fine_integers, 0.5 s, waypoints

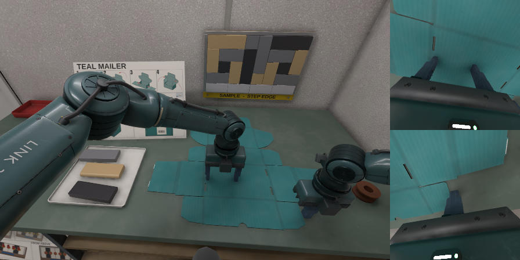R 382 -289 882, 1 -1 -100, -1 -100 1, 0. L 489 -62 885, 1 0 -100, -1 -100 0, 80. Base. Camera 113 4 1380, 78 4 -63, 5 -100 0
38178,-28917,88218,31331,-80,191,0,48911,-6219,88488,-31410,130,-122,7951,0,0,0

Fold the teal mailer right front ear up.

38199,-27876,90113,31424,-72,176,0,48905,-6215,87890,-31412,128,-100,7959,-12,5,0
